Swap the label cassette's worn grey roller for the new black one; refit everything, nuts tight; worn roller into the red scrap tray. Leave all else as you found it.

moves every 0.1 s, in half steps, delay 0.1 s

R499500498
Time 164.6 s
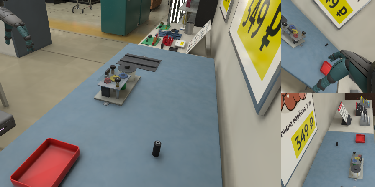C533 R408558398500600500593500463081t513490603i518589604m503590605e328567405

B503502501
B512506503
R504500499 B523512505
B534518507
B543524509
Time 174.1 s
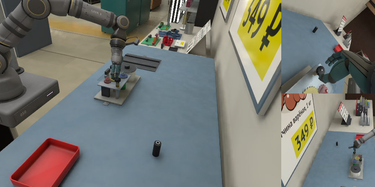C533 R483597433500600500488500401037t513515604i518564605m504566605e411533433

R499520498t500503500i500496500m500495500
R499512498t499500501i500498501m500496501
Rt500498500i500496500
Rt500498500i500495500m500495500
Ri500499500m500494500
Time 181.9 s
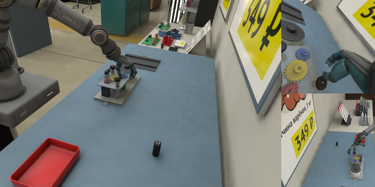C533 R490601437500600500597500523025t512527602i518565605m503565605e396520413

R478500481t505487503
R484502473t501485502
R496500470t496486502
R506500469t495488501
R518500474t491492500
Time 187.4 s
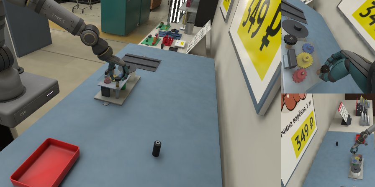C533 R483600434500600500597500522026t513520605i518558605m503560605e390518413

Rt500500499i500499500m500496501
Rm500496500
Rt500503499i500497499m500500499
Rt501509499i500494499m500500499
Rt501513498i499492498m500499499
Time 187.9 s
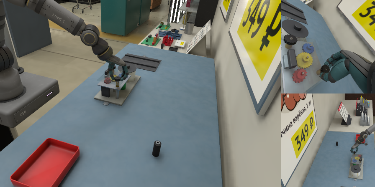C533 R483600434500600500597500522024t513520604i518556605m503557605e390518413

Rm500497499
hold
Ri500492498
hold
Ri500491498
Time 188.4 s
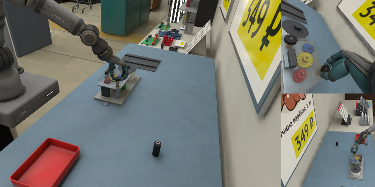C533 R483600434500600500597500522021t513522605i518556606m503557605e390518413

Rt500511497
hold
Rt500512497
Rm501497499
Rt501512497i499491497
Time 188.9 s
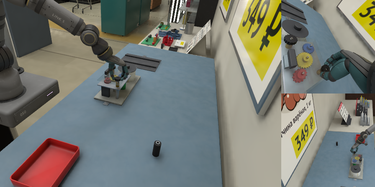C533 R483600434500600500597500522021t513522605i518556606m503557605e390518413

Rm500496499
Rt501513497
hold
Rt501514496
R501484498i499490497
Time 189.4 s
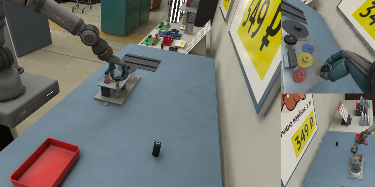C533 R483600434500600500597500522021t512522605i518555605m503556605e390518413

R501466498
R507452488500510500500
R513452473500522500500
R527474449500548500500
R540504427500574500500
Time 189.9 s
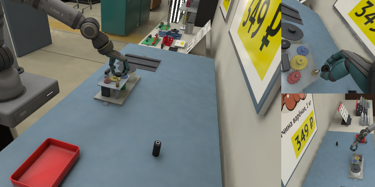C533 R485593431500600500599500515021t512523605i518555605m503556605e387517414

R548538412500586500500
R550564410499586498500
R546586413499580498500
R544598419498576499500
R540600427498570499500
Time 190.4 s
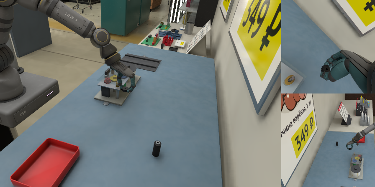C533 R494604414500600501591501458021t512523605i518555605m503556605e397521416

R534594437498562499500
R524582452498546499500
R516568469500530500500
R508554483
R504544491500506500500t501512497i500492498
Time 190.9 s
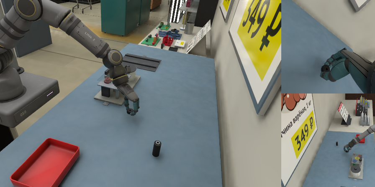C533 R500622403500600500569500428021t512523605i518555605m503556605e413532421

R501532496t500505499i500497499m500499499
R499518498t500499500i500501500m500501500
Rt500499500m500501500
Rt500498500i500501500m500502500
Rt500498500i500502500m500502500
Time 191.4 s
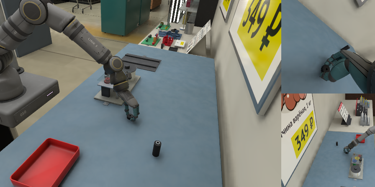C533 R500627403500600500568500427024t512521605i518557606m503558605e416535422

Rt500495500i500505500m500505500
Rt500493500i500508500m500507500
Ri500506500m500505500
hold
hold
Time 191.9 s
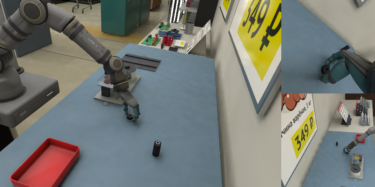C533 R500627403500600500568500427038t512514605i518565606m503565605e416535422

R500480500
R499458502t501501500
R493434512500502500500
R487418527500504500500
R478406548500508500500
R470400564500510500500
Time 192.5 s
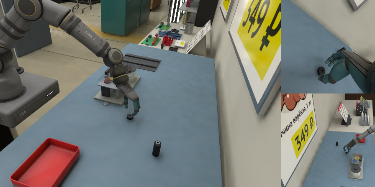C533 R500618405500600500567500426038t513514605i518565606m503565605e412531422

R465398576500512500500
R463402585500512500500
R458424597501514502500
R453448608501516502500
R449472616501518502500
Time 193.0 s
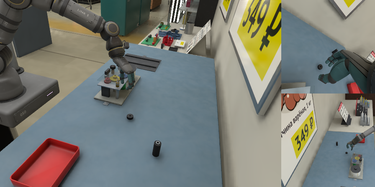C533 R494599419501600500562500422038t513514605i518565606m503565605e402524425

R446486621500518500500
R447496623500518500500
R446500621500518500500e504512536
R447500616501518502500
R453502606501516502500
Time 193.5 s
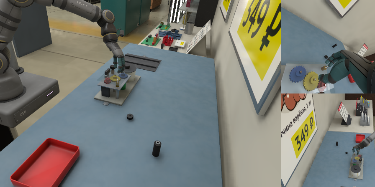C533 R482594447500600500550500414038t513514605i518565606m503565605e399524433

R464514580500512500500
R475526553500508500500
R488536526
R494536510t500503500i500497500m501498501
R498528501t500505500i500494500m501496501
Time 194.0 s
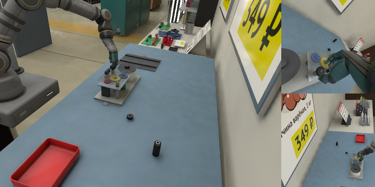C533 R474598463500600500543500410038t513514605i518565606m503565605e401528439

Rt500505500m500495500
R501506498t500505500i500494500m500494500
Rt500505500i500494500m500494500
R501500498t500505500i500494500m500494500
Rt499500500i500499500m500494500
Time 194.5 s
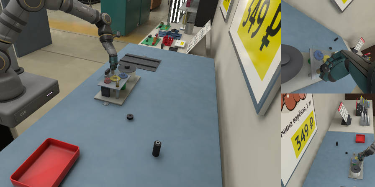C533 R474601463500600500543500410025t513520605i518558606m503558606e402528440

Rm500494499
Rt500503499i500496499m500499499
Rt501514496i499489497m500497498
Rt502522493i499485495m500495497
Ri499485495m500494497
Rt502521494i500484495m501494498
Rm501494498
Rt502521493
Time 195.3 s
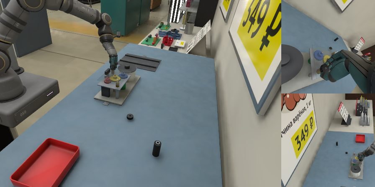C533 R474601463500600500543500410020t513522604i518556606m503554605e402528440

Rt502522493i499484495m500493498
R499498498500496500500t503523492i498483494m500493497
R501498498500474500500
R501498498500446500500i498482494m500493497
R501498498500416500500t502524491
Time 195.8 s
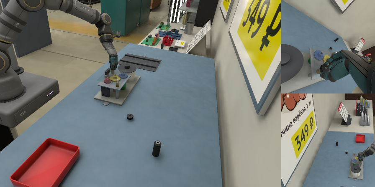C533 R474601463500600500546500411020t513522605i518556606m503553605e401528440

R501498498500396500500t502525491
R501498498500386500500m501493497
R501498498500384500500t503526490i500481493
R500498500501382502500
R500500500501384502500t503527490i500480493m500492497
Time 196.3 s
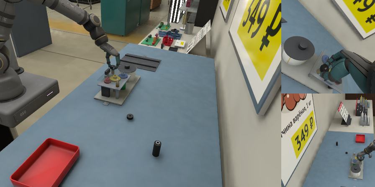C533 R474601463500600500593500463020t513522605i517556606m503553605e391520430

R500498500502394499500
R500498500501408498500
R502498499501436498500
R502498499501460498500
hold
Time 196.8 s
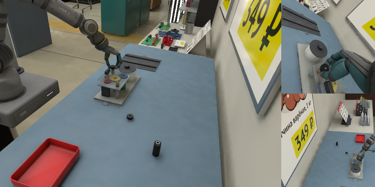C533 R475601463500600499594500534019t513523604i518556606m503553605e389518421

hold
hold
R500498500
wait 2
Rt501514496i499489497m501496498
Rt501500500i500499500m500499500
R500498500t500499500i500501500m500501500
Rt500499500i500502500m500502500
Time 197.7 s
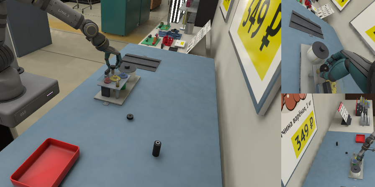C533 R475601463501600500591500542022t513521605i518557606m503554605e389518420

Rt500499500i500502500m500502500
Rt500498500i500503500m500503500
Rt500493500i500507500m500508500
Rm500508500
Rt500495500
Rt500499500i500501499
